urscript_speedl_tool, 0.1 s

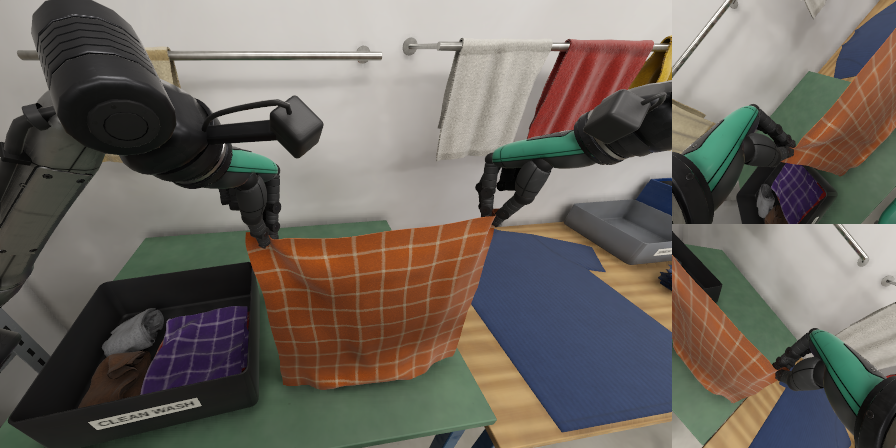R 228 201 332, -4 100 8, -47 -9 88, 0, tips 14 41 125, 25 49 125, 7 52 126, -11 43 56, -22 42 51. L -90 200 284, 1 100 9, -19 9 -98, 0, tips 15 -39 125, 24 -47 124, 8 -49 127, -10 -43 56, -22 -42 51. Base. Head -9 31. Camera 1434, 0 55 84, 100 0 0

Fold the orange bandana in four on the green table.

speedl(in_tool([-0.015, 0.047, 0.073, -0.07, 0.01, 0.02]), a=5) # right
rq_move(255) # right
set_thumb([0.000, 0.000, 0.000]) # right
set_index([0.000, 0.000, 0.000]) # right
set_middle([0.000, 0.000, 0.000]) # right
set_ring([0.000, 0.000, 0.000]) # right
set_little([0.000, 0.000, 0.000]) # right
speedl(in_tool([-0.019, -0.048, 0.073, 0.10, 0.01, -0.04]), a=5) # left
rq_move(255) # left
set_thumb([0.000, 0.000, 0.000]) # left
set_index([0.000, 0.000, 0.000]) # left
set_middle([0.000, 0.000, 0.000]) # left
set_ring([0.000, 0.000, 0.000]) # left
set_little([0.000, 0.000, 0.000]) # left
set_base([0.000, 0.000, 0.00])
set_head([0.00, 0.00])
